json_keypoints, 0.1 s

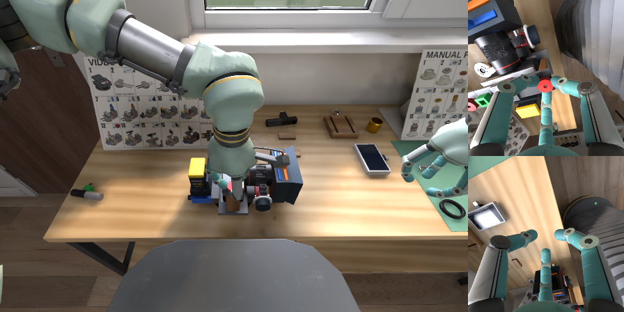R 360 -406 190, 0 0 -100, -64 76 0, 33, tips 0 -25 147, 22 12 147, -21 12 146. L 364 0 169, 0 0 -100, -98 -21 0, 19, tips 0 17 146, 16 -11 146, -15 -6 146. Base. Head -1 49. Camera 103 -3 567, 65 -1 -76, -1 -100 0
{"right": {"points": [360.1, -405.2, 309.8, 376.7, -425.9, 189.8, 342.5, -385.2, 189.8], "thumb": [0.0, -24.6, 146.6], "index": [21.6, 12.0, 146.8], "middle": [-21.3, 12.0, 146.2]}, "left": {"points": [364.3, -0.6, 288.5, 344.9, -4.4, 168.6, 382.9, 3.7, 168.5], "thumb": [0.0, 17.3, 145.5], "index": [15.7, -10.8, 146.1], "middle": [-14.5, -6.5, 145.5]}, "base": [0.0, 0.0, 0.000], "head": [-0.010, 0.853]}

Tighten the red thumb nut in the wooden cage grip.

{"right": {"points": [360.0, -405.2, 309.8, 376.6, -425.9, 189.8, 342.4, -385.3, 189.8], "thumb": [0.0, -24.9, 146.6], "index": [21.8, 12.3, 147.0], "middle": [-21.3, 12.2, 146.1]}, "left": {"points": [364.1, -1.6, 290.3, 344.7, -5.3, 170.3, 382.6, 2.4, 170.2], "thumb": [0.0, 18.3, 145.5], "index": [16.7, -10.8, 146.1], "middle": [-15.5, -7.5, 145.5]}, "base": [-0.2, 0.0, 0.000]}
